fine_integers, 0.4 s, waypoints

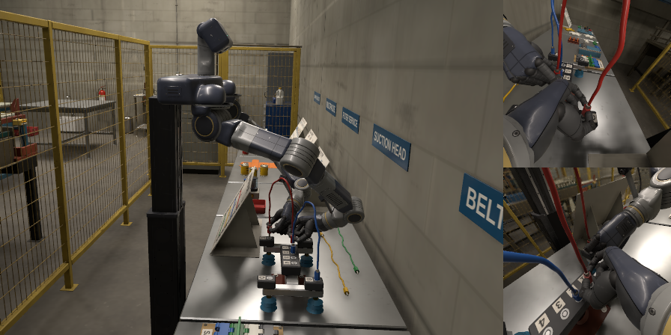R 348 -165 990, -66 -29 -70, -43 90 3, 4, tips 18 34 106, 19 59 108, 6 46 62, -10 44 56, -22 42 51. L 270 -72 984, -74 -22 -64, -26 97 -2, 4, tips 18 -33 107, 18 -59 107, 7 -46 62, -10 -43 56, -22 -42 50. Base. Camera 253 -1520 1569, -3 97 -23, 100 4 2
34830,-16524,99016,5243,-22886,1878,376,1784,3361,10619,1887,5909,10754,634,4564,6236,-984,4384,5579,-2184,4237,5068,26965,-7190,98378,2848,-22500,1677,409,1830,-3301,10664,1830,-5857,10728,659,-4563,6220,-1007,-4327,5600,-2191,-4224,5030,0,0,0

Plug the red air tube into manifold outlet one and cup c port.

34765,-16579,97939,5232,-22901,1883,0,1886,4362,10049,2033,4987,10190,636,4562,6245,-992,4387,5570,-2159,4190,5024,26964,-7233,97323,2842,-22553,1679,0,1897,-4318,10170,2022,-4870,10081,661,-4561,6229,-1017,-4332,5610,-2226,-4239,5011,2,4,4
